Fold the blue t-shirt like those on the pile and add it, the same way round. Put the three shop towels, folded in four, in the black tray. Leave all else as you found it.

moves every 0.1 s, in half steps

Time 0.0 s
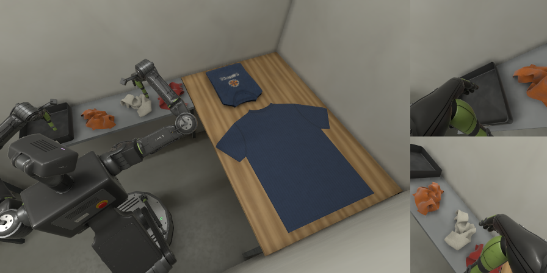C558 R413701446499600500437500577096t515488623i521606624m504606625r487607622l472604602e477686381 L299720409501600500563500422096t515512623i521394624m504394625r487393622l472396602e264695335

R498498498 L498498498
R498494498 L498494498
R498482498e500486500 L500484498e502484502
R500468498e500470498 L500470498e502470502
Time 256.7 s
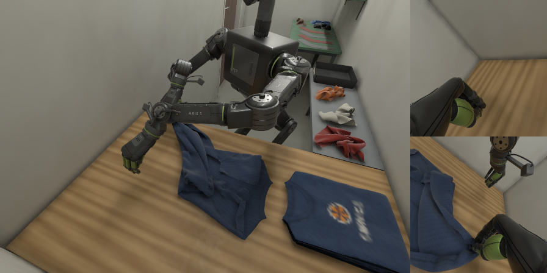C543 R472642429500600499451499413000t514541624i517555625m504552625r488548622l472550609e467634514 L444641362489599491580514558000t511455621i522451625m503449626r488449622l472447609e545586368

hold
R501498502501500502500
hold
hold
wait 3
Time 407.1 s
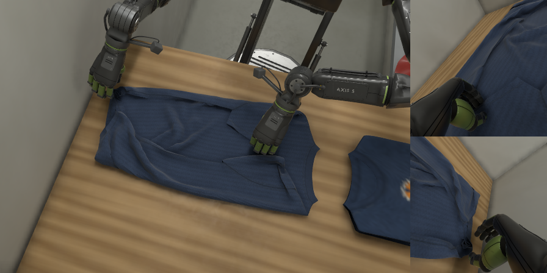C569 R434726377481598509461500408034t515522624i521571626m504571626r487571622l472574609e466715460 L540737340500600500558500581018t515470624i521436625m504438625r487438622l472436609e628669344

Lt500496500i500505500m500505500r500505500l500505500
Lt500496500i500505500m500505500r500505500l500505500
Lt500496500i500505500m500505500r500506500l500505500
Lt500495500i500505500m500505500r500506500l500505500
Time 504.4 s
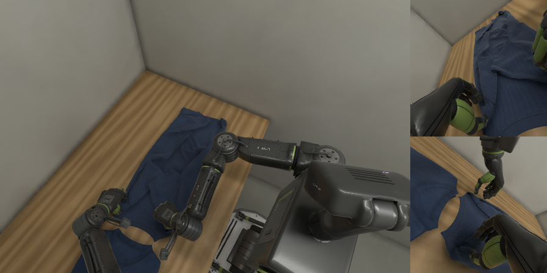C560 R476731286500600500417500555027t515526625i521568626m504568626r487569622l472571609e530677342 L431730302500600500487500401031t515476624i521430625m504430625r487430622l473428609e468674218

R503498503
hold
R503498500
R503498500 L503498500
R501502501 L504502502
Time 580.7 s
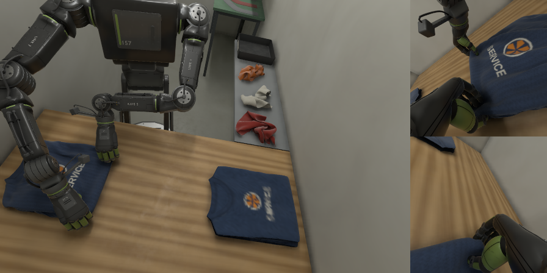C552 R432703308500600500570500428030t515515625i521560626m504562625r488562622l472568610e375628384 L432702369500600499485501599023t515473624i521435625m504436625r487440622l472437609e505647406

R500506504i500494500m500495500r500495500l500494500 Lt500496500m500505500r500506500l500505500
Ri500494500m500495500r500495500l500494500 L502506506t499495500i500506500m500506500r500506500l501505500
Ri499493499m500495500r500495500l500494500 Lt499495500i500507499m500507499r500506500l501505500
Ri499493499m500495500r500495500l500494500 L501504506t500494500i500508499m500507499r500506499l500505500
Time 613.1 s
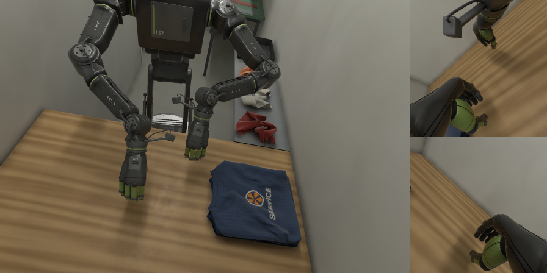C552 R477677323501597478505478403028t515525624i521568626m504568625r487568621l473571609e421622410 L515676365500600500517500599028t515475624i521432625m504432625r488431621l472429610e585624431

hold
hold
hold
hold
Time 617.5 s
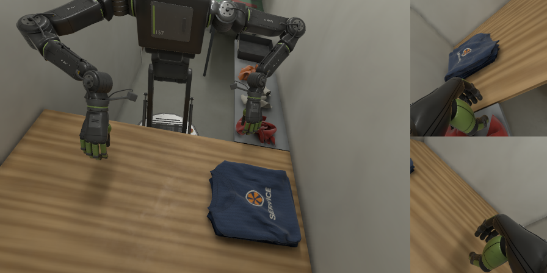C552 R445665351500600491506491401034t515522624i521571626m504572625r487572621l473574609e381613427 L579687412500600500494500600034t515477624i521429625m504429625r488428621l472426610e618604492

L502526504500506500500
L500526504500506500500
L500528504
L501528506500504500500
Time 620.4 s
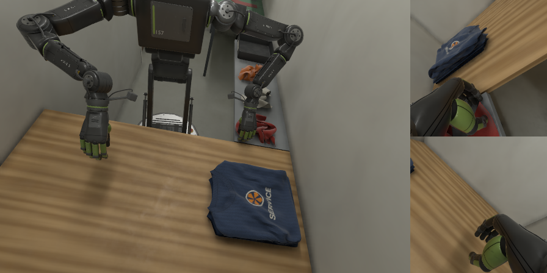C552 R445665352500600491506491401034t515522624i521571626m504572625r487572621l473574609e381613426 L579704415500600500501500600029t514476624i521432625m504433625r488432621l472429610e618610488

L501502502499500498500t501496500i500505500m500505500r500505500l501506500
Lt501496500i500505500m500505500r500505500
Lt500496500i500505500m500505500r500505500l500506499
Lt500495500i500505500m500505500r500505500l500506499
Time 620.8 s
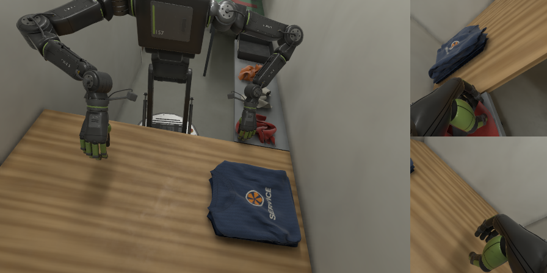C552 R445665352500600491506491401034t515522624i521571626m504572625r487572621l473574609e381613426 L579704415500600501501499600020t515473624i521438625m504439625r488438621l473436609e618610488

Lt500495500i500505500m500505500r500505500l500505500
Lt501494500i500505500m500505500r500505500l500504500
Lt501494500i500505500m500505500r500505500l500504500
Lt501493500i500505500m500505500r500505500l500505500
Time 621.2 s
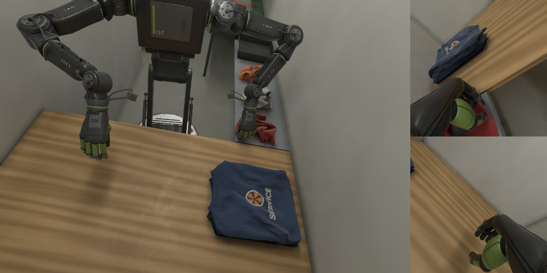C552 R444665352500600491506491401034t515522624i521571626m504572625r487572621l473574609e381613426 L579704415500600501501499600009t514469625i521444626m504445625r488445622l473442609e618610488

L500502500t501493500i500506500m500505500r500505500l500505500
R499498503 Lt500493499i500506499m500505500r500505500l500505500
Lt500492499i500506498m500505500r500505500l500505500
L501502502t501491498m500502499l500504500
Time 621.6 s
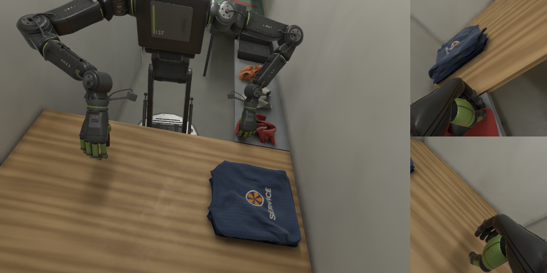C552 R444665352500600491506491401034t515522624i521571626m504572625r487572621l473574609e381613427 L579704414500600500501500600000t515465625i521450625m504450626r487451622l472448609e618610488

Lt502477492i499511496m501505497
Lt504466484i497518492m501508495
Lt505464481i497521490m501509495
Lt505464481
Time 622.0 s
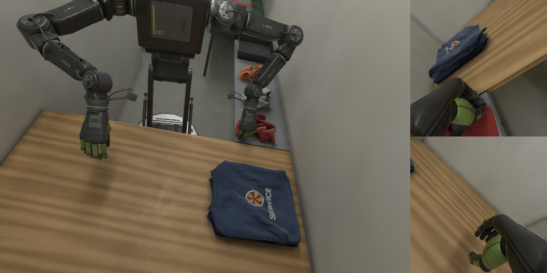C552 R445665352500600491506491401034t515522624i521571626m504572625r487572621l473574609e381613427 L580704414500600500501500600000t514460624i523450626m503452625r487453622l472451609e618610488

L499500503
L499502503t506466482
hold
L501504502
hold
L499504503500500500500
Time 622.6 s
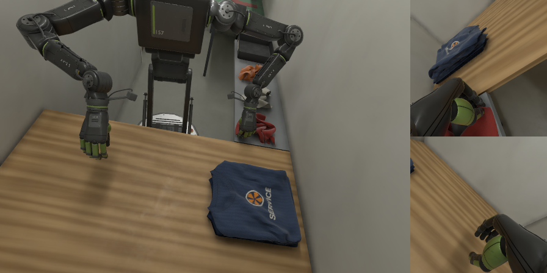C552 R444665352500600491506491401034t515522624i521571626m504572625r487572621l473574609e381613427 L579705414500600500501500600000t513459624i521450626m503452625r487453622l472451609e618611487

hold
hold
L501502502
hold
hold
L499504503
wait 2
L501488502
L503478503
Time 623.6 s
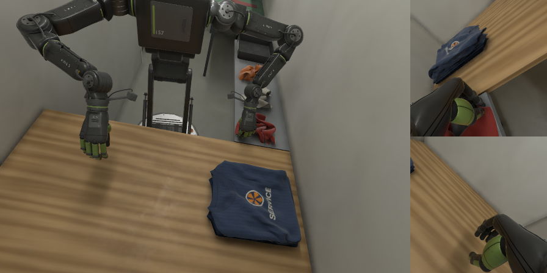C552 R445665352500600491506491401034t515522624i521571626m504572625r487572621l473574609e381613427 L579704415500600500501500600000t513459624i521450626m503452625r487453622l472451609e618610488

L506464499
L507452501i498521490
L507442501
L507436501
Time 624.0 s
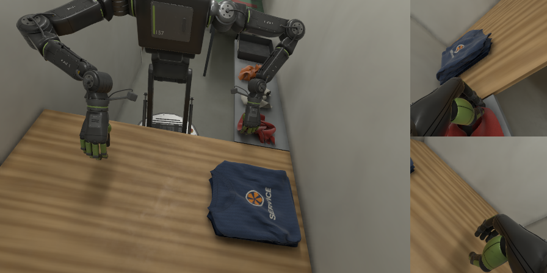C552 R445665352500600491506491401034t515522624i521571626m504572625r487572621l473574609e380613427 L581695414501600500501500600000t513458624i521450625m503452625r487453622l472451609e618605492

L506434499
L506436499
L504438500
L504436500
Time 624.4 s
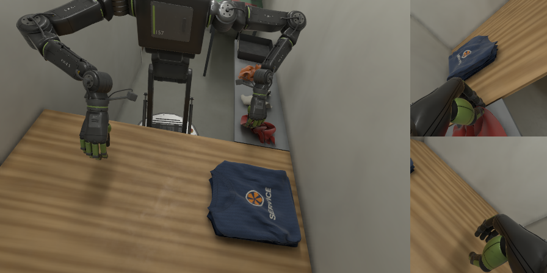C552 R445665352500600491506491401034t515522624i521571626m504572625r487572621l473574609e380613427 L583681414501600500501500600000t513458624i521450625m503452625r487453622l472451609e618599498

L503436501501500502500
L500436500
L500436500498500501500
L501436502494502501500
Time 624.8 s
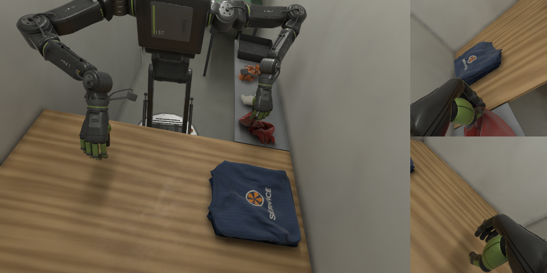C552 R445665352500600491506491401034t515522624i521571626m504572625r487572621l473574609e381613427 L584668414500600500501500600000t513458624i521450625m503452625r487453622l472451609e617595503

L498436501491502499500
L497436499487502501500e493490529
L499436498487504501500
L498434496486504502500
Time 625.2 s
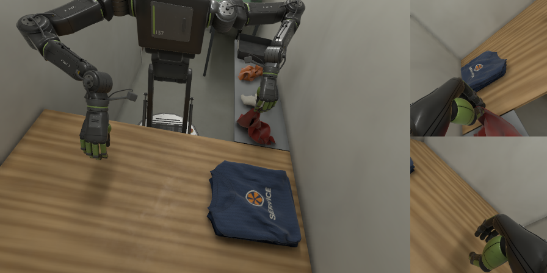C552 R445665352500600491506491401034t515522624i521571626m504572625r487572621l473574609e381613427 L584654413499600492503508600000t513458624i521450625m503452625r487453622l472451609e616592510

L498434494486504502500
L498436494485504500500
L497436493487502499500
L496436491487502501500
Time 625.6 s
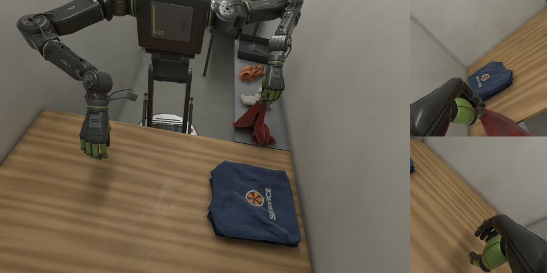C552 R445665352500600491506491401034t515522624i521571626m504572625r487572621l473574609e381613427 L584640411499598481506519598000t513458624i521451625m503452625r487453622l472451609e614589515

L498436490486504502500
L498438490486504502500
L498438490486504502500e500510504
L498440490486504502500
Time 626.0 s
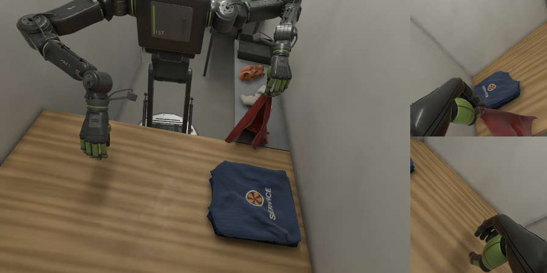C552 R445665352500600491506491401034t515522624i521571626m504572625r487572621l473574609e381613427 L583627408497596471508529595000t513458624i521451625m503452625r487453622l472451609e613590517

L495440489487504501500
L495440489487502501500
L491440489487502501500
L487442486487504501500
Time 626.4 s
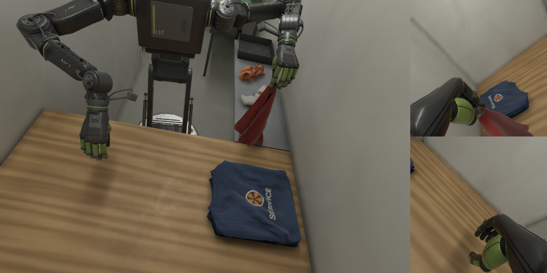C552 R445665352500600491506491401034t515522624i521571626m504572625r487572621l473574609e381613427 L582615405496593462510538592000t513458624i521451625m503452625r487453622l472451609e614591516

L483444486487504501500
L480444484487504501500
L475442482487504501500
L472444481488504503500
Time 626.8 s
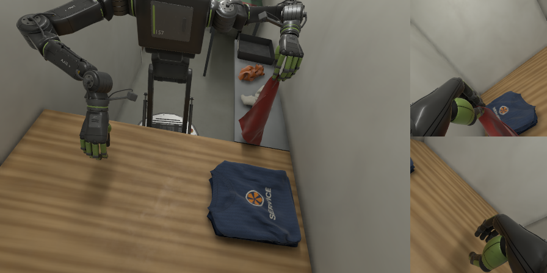C552 R445665352500600491506491401034t515522624i521571626m504572625r487572621l473574609e381613427 L579604401494589455512545588000t513458624i521451625m503452625r487453622l472451609e616593510

L472444479488504503500
L472446479487504501500
L471450482487504501500
L473454483490502502500
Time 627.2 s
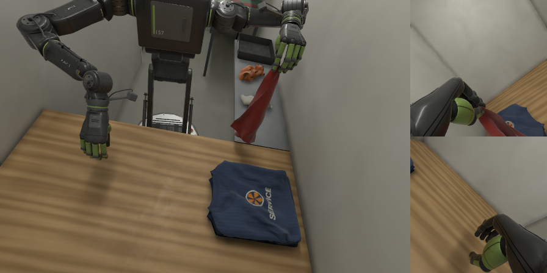C552 R445665352500600491506491401034t515522624i521571626m504572625r487572621l473574609e381613427 L573592396491584447514554583000t513458624i521451625m503452625r487453622l472451609e618597500

L477464488492502501500
L483474490494502501500
L490484496
hold
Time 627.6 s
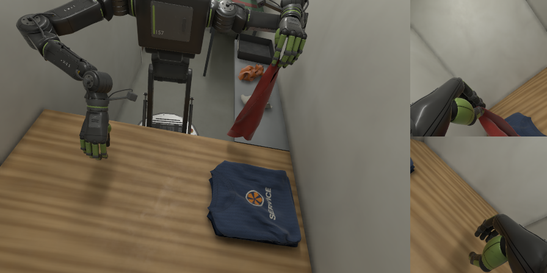C552 R445665352500600491506491401034t515522624i521571626m504572625r487572621l473574609e381613427 L569586393489582444515557581000t513458624i521451625m503452625r487453622l472451609e618599492

hold
hold
hold
hold
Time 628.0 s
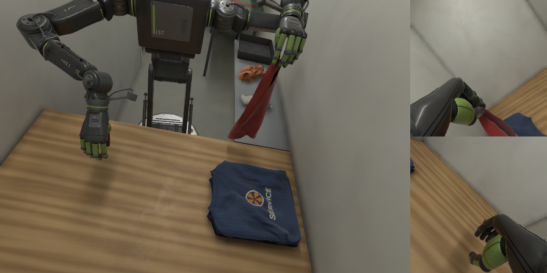C552 R445665352500600491506491401034t515522624i521571626m504572625r487572621l473574609e381613427 L569586393489582444515557581000t513458624i521451625m503452625r487453622l472451609e618599492

hold
hold
hold
hold
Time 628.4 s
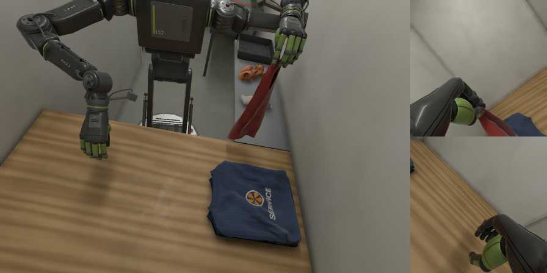C552 R445665352500600491506491401034t515522624i521571626m504572625r487572621l473574609e381613427 L569586393489582444515557581000t513458624i521451625m503452625r487453622l472451609e618599492

hold
hold
hold
hold
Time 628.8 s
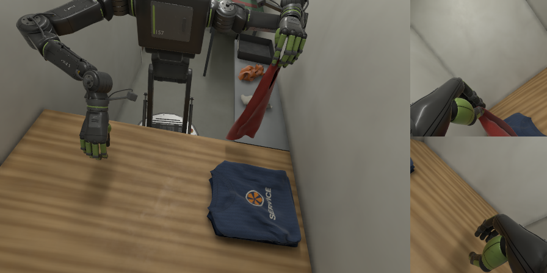C552 R445665352500600491506491401034t515522624i521571626m504572625r487572621l473574609e381613427 L569586393489582444515557581000t513458624i521451625m503452625r487453622l472451609e618599492

hold
hold
hold
hold
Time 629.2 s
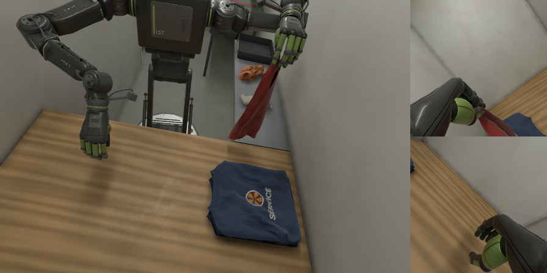C552 R445665352500600491506491401034t515522624i521571626m504572625r487572621l473574609e381613427 L569586393489582444515557581000t513458624i521451625m503452625r487453622l472451609e618599492

hold
hold
hold
hold
